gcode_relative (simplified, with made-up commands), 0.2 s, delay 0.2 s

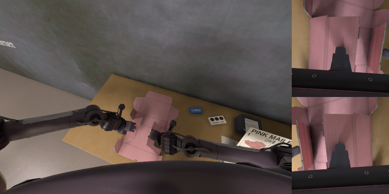R 330 -71 124, 44 17 -88, -38 -85 -36, 0. L 384 50 121, 16 -44 -88, -38 -85 36, 0. Base. Camera 128 -4 802, 57 -4 -82, -7 -100 0

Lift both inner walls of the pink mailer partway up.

T1 G91 G1 X-2.6 Y-28.9 Z21.0 A0.4 B2.5 C1.0 S15.0
T2 G91 G1 X9.3 Y27.1 Z22.0 A1.2 B0.1 C-0.4 S15.0
